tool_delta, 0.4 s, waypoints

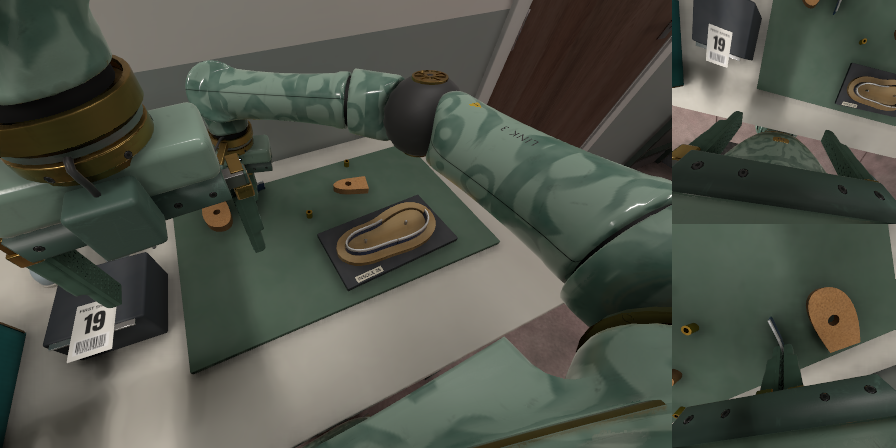R -172 419 404, -1 100 0, -99 -1 -16, 3. L -128 212 125, 0 100 0, 90 0 44, 110. Camera 454, 0 79 62, 100 0 0

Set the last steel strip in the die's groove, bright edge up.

R506480462500500510498 L500500500
